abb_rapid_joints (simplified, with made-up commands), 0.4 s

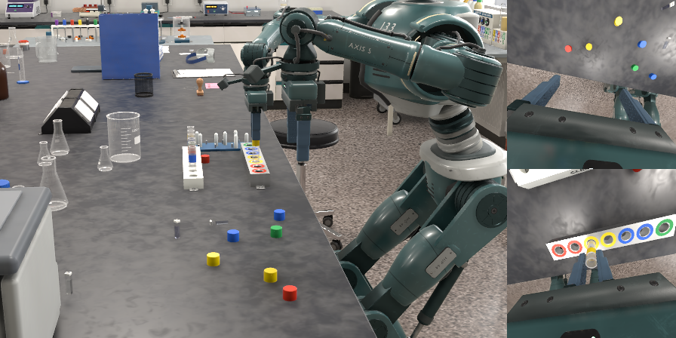R joints 91 48 -100 117 -94 82 -111, 396 -178 110, 0 0 -100, 0 -100 0, 19. L joints 106 83 -90 101 95 -105 19, 387 458 253, 0 -1 -100, -1 -100 1, 110. Torso joints 296. Base. Camera 600 1770 613, -10 -95 -29, -99 10 0
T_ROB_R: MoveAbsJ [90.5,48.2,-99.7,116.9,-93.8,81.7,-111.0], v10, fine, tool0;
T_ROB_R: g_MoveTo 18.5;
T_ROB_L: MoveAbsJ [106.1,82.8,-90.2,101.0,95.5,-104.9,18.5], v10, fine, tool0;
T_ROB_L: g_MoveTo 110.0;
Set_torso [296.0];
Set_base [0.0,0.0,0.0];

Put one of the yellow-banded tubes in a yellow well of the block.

T_ROB_R: MoveAbsJ [88.9,47.6,-102.9,116.1,-96.7,78.1,-110.6], v80, fine, tool0;
T_ROB_R: g_MoveTo 10.2;
T_ROB_L: MoveAbsJ [106.2,82.8,-90.2,101.0,95.5,-105.0,18.5], v10, fine, tool0;
Set_base [-0.1,0.2,0.0];
